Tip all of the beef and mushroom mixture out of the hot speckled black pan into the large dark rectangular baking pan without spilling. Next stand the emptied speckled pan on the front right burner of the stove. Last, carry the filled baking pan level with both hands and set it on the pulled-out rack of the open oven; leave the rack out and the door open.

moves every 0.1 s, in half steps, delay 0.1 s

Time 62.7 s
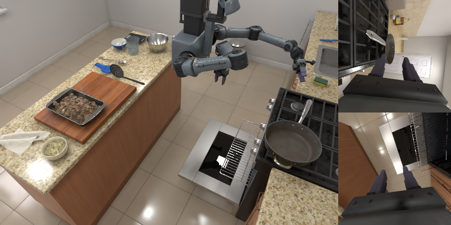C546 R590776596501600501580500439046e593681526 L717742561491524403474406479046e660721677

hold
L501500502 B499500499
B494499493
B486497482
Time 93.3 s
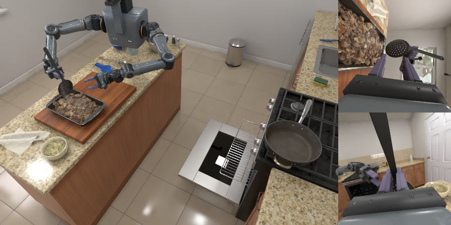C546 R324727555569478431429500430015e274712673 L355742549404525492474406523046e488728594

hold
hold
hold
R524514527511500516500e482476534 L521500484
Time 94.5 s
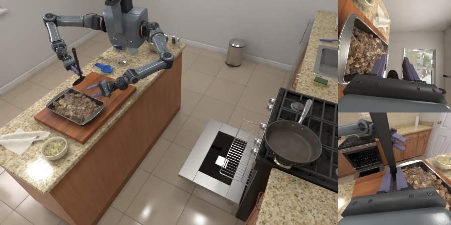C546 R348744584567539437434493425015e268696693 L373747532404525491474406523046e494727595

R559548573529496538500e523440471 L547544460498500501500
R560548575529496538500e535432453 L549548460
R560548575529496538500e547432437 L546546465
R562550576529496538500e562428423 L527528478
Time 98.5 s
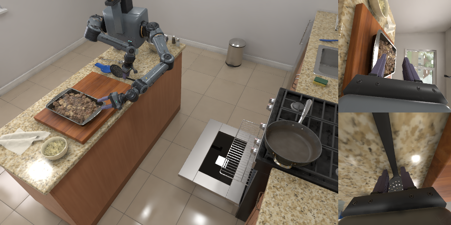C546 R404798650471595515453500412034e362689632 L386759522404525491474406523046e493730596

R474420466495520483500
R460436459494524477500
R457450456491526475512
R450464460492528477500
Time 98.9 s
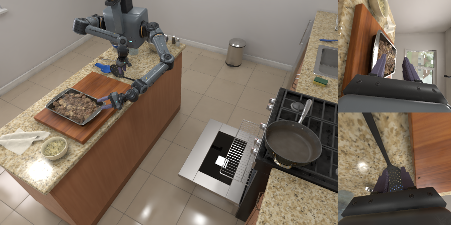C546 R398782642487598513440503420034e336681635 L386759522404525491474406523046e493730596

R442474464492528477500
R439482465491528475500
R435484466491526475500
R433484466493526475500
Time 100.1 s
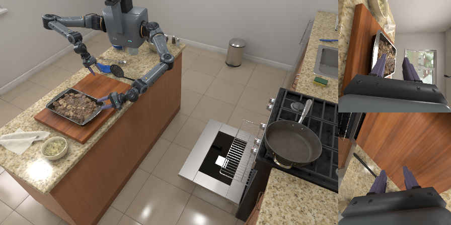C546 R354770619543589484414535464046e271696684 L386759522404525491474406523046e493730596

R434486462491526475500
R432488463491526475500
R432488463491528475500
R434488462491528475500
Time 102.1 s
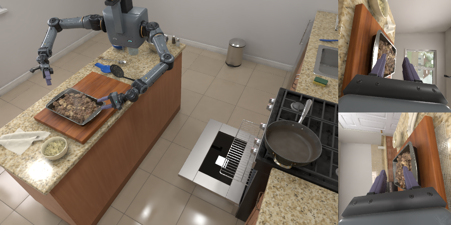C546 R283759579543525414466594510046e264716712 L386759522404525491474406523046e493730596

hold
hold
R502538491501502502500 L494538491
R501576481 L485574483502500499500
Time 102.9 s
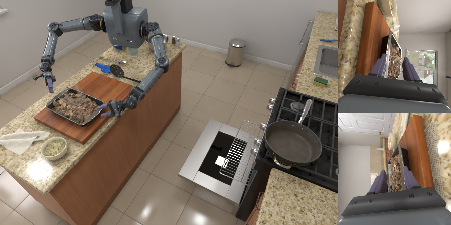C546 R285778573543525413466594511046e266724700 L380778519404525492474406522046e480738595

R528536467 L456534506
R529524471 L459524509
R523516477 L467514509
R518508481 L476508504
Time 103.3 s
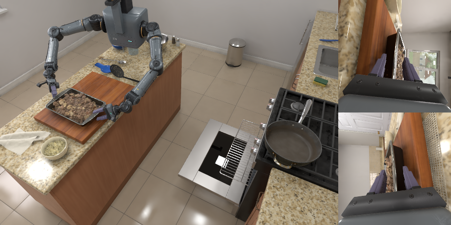C546 R291785566543525413466594511046e268727692 L371785521404525492474406522046e473741595

R509504489 L486504502
hold
hold
R501500502500500500460 L500500500500500500460
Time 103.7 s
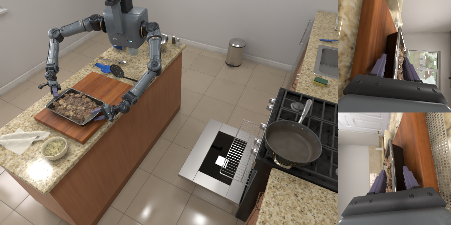C546 R293786565542525413466594511046e268727691 L369786522404525491473406522046e472742595

R500498500500500500460 L500498500500500500460
R500500500500500500460 L500498500500500500460
R500500500
hold
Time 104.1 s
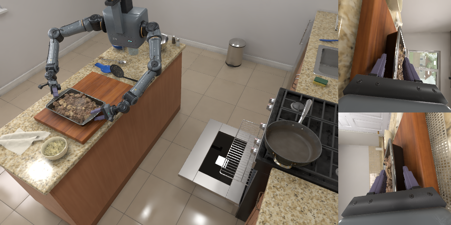C546 R293785565542525413466594511034e268727691 L369785522404525491473406522046e472741595

R500500500500500500467
hold
hold
L500500500500500500464
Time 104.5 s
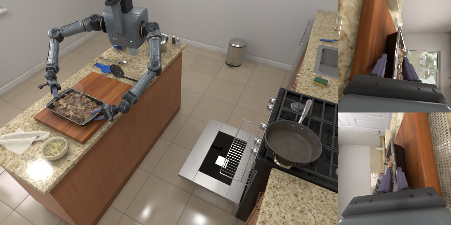C546 R293784564543523413468594509016e268728691 L369785521404525491473406522029e472741595

hold
hold
hold
R497506503
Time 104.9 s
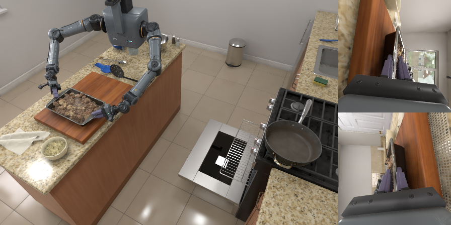C546 R293784564543522413469595509016e269728691 L368784522403523492476405522015e471742595

R497496503 L502498499
R499482502 L504484501
R501460504 L507462504
R504440501502500506500 L511440503496498495500
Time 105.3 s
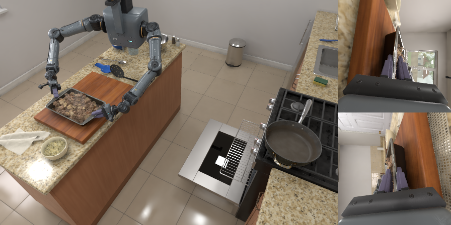C546 R293784566543524413469594510016e268726693 L369784523403523492475405521015e475741595

R514428505500498506500 L524428512495496495500
R527432515500496506500 L539432529495494495500
R541446528501492504500 L556446547497494497500e603476522
R549458534501492504500 L565456557497494497500
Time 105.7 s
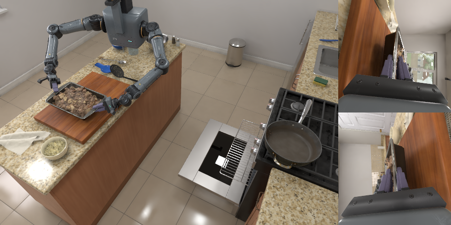C546 R298770569545524414468594509016e266721699 L375771528404523487474406520016e493738598

R554466537502490506500 L571462562497494497500
R556474537502490506500 L574470565496494495500
R556482539499490504500 L574478565496494495500
R556486537499490504500 L572484565497494497500
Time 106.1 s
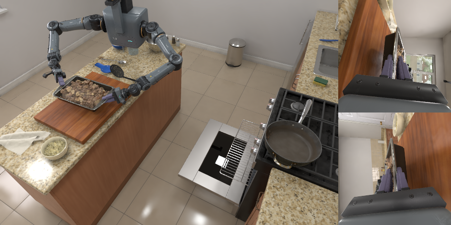C546 R311765577551524418467594508016e265719706 L391765543405524480473406518016e515735609

R553490533502490506500 L566488561497494497500
R548492531502490506500 L561488556496494495500
R540494524499492504500 L549490545496496495500
R532496520499494504500e499490504 L541492535497498497500
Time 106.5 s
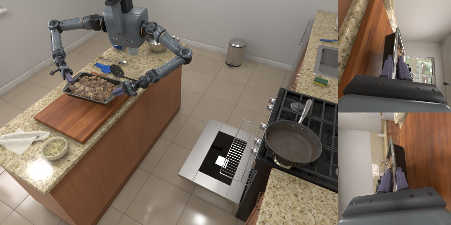C546 R323764585557524421467594505016e264718709 L405764556407524474471406516016e530730621

R522494513502494506500 L527492524
R512494505 L516492514498500494500
R504496501 L508494506
hold
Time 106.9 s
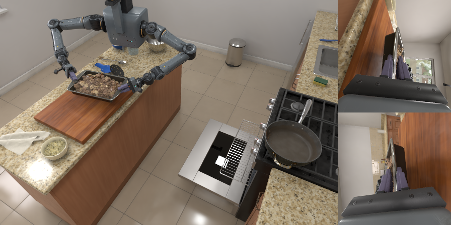C546 R327764588559524423467594504016e264717709 L410764561407524472471405516015e534728626

hold
hold
L501496498496504493500
hold
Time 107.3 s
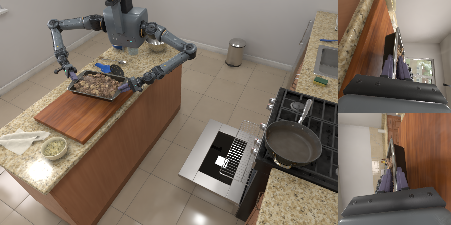C546 R327764588559524423467594504016e264717709 L410764561407524472471406516015e534728626

hold
hold
L499496498
hold
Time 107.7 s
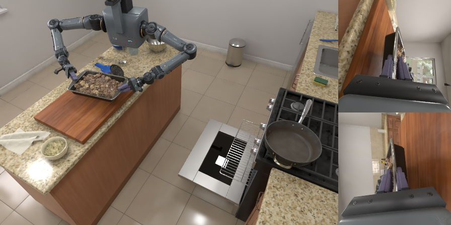C546 R328764588559524422467594504016e264717709 L410764561407524472471406516016e534728626

hold
hold
hold
hold
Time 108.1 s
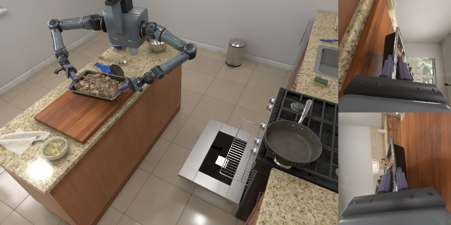C546 R328764589559524423467594504016e264717709 L410764561407524472470406516016e534728626

hold
hold
hold
hold
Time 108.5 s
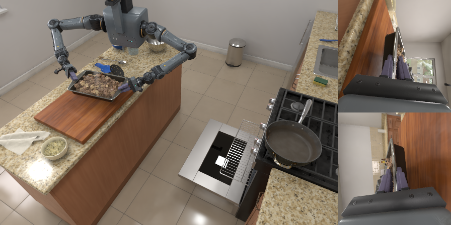C546 R328764589559524423467594504016e264717709 L410764561407524472471406516016e534728626

hold
hold
hold
hold
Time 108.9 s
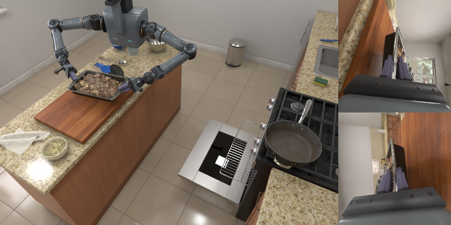C546 R328764589559524423467594504016e264717709 L410764561407524472470406516016e534728626

hold
hold
hold
hold
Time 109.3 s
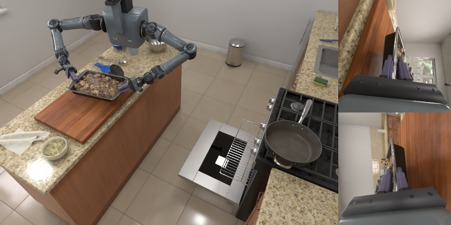C546 R328764589559524423467594504016e264717709 L410764561407524472470406516016e534728626

hold
hold
hold
hold
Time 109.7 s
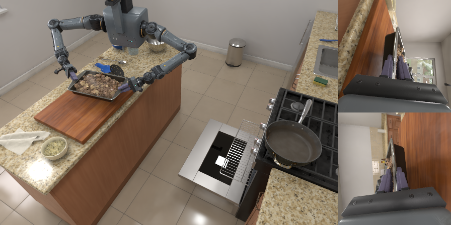C546 R328764589559524423467594504016e264717709 L410764561407524472470406516016e534728626

hold
hold
hold
hold
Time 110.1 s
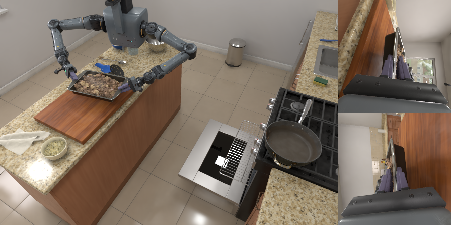C546 R328764589559524423467594504016e264717709 L410764561407524472470406516016e534728626

hold
hold
hold
hold
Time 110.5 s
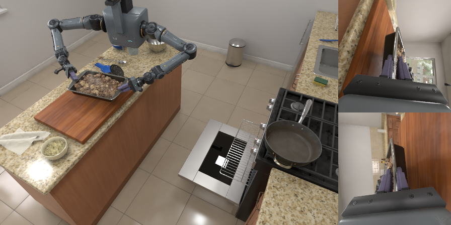C546 R328764589559524423467594504016e264717709 L410764562407524472470406516016e534728626

hold
hold
hold
hold
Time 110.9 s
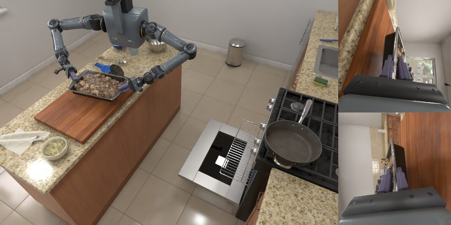C546 R328764589559524423467594504016e264717709 L410764562407524472470406516016e534728626

hold
hold
hold
hold
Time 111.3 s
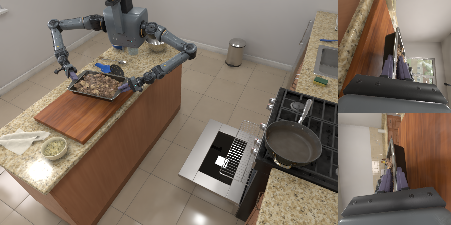C546 R328764589559524423467594504016e264717709 L411764562407524472470406516016e534728626

hold
hold
hold
hold
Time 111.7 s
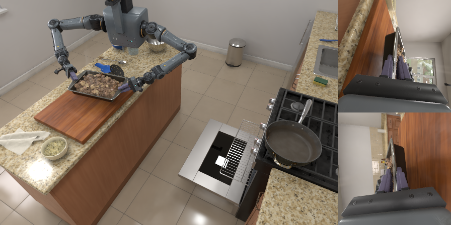C546 R328764589559524423467594504016e264717709 L411764562407524472470406516016e534728626

hold
hold
hold
hold
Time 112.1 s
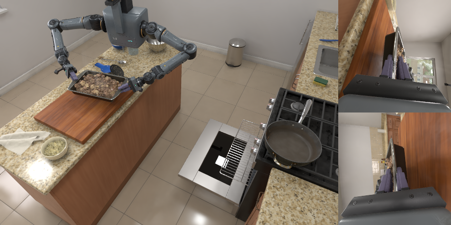C546 R328764589559524423467594504016e264717709 L411764562407524472470406516016e534728626

hold
hold
hold
B502503505
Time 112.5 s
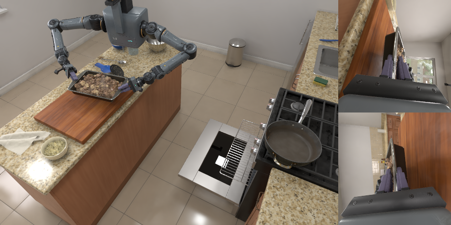C546 R328764589559524423467594504016e264717709 L411764562407524472470406516016e534728626

B506509515
B512516528
B517523541
L506494490498502492500 B520529551
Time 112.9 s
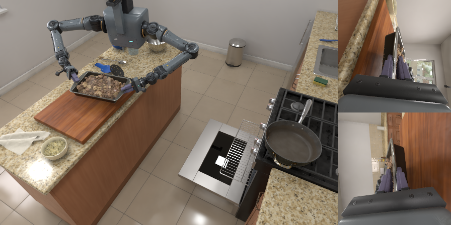C546 R338764579563524426467594502016e269717691 L422764557409524467470406515016e544728629

B523534560
L503498497 B526538567
B528541572
L503496497496502495500 B528542574
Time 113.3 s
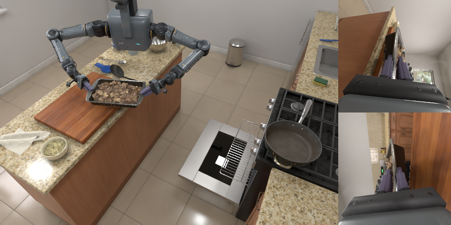C546 R375764553576524440467594496016e287717648 L462764547417525450467406508016e569728642

B528543575
B528542574
B527540570
B524536563
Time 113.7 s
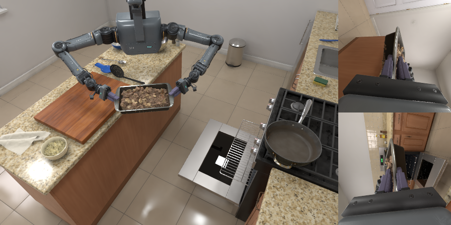C546 R425764531588524459469594488016e317717605 L511763546430524432466406501016e593728663

B521531555
B518525546
L496498499500502494500 B514519535
B509513523
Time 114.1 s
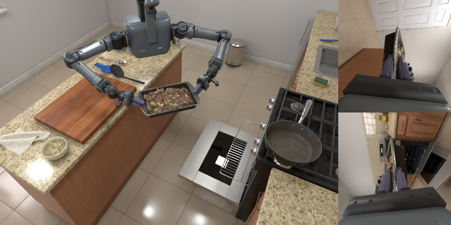C546 R463764524593524473471594483016e341717581 L545763552442524422466406496016e606728678

B504506511
B504502507
B509501514
B518504528
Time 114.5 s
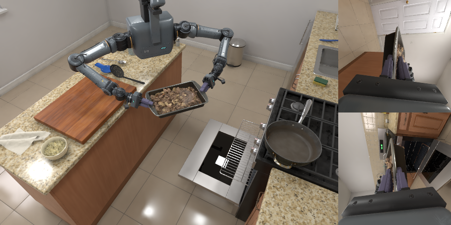C546 R471764523594524477472594482016e347717575 L552764554445524420466406495016e608728682

B526507541
B533509551
B539510559
B543512566
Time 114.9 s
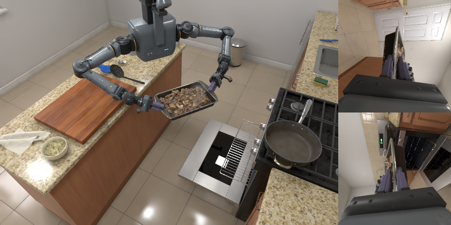C546 R497764515597524489474594478016e370717547 L574763556456524413467406490016e612728692

B546513571
B547514574
B548514575
B547514574
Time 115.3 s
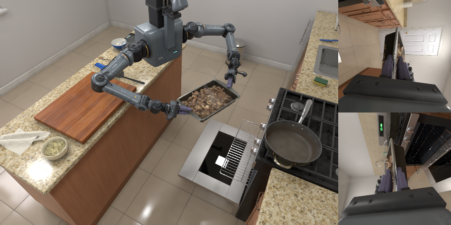C546 R549764509596524514481594473016e412717512 L613763568479524405471406483016e616728708

B544513570
L502498499503502495500 B540511564
L498498501503502495500 B535509556
B530508546
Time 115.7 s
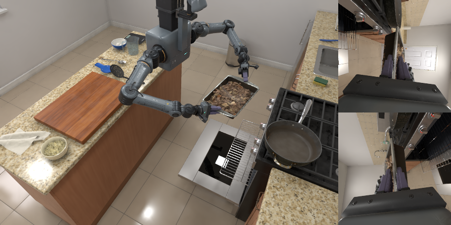C546 R586764514592524531486594470016e455717491 L638763583496524403474406478016e616728723

L498498499 B523506536
B515504524
B507502511
hold
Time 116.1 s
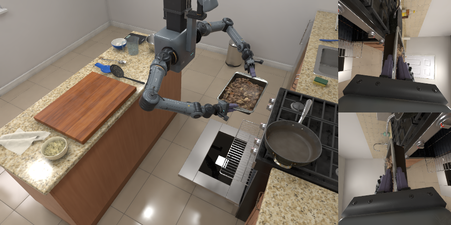C546 R606763519589524540489594468016e473717485 L651763594506524403476406476016e615728728

hold
hold
hold
R502496499500500500500 L502496499503502495500
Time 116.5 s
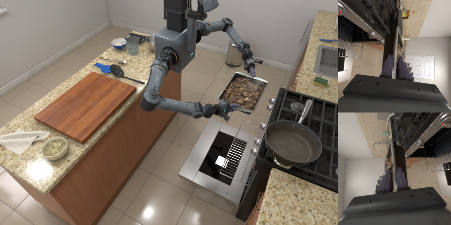C546 R605764519589524539489594468016e473717485 L650764593506524403476406476016e615728728

R501496498
hold
hold
hold
